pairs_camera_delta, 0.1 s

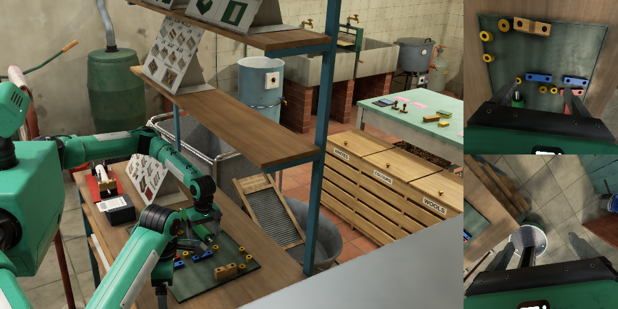R -159 338 1066, 0 90 44, 5 44 -90, 110. L -103 300 1605, -2 90 43, -90 18 -40, 94. Base. Camera 1957, 0 -90 -44

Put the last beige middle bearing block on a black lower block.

R: position x=+0 y=+0 z=+0 rotation rx=+0.0 ry=+0.0 rz=+0.0 | L: position x=+37 y=+21 z=-30 rotation rx=-0.1 ry=+0.2 rz=-0.3
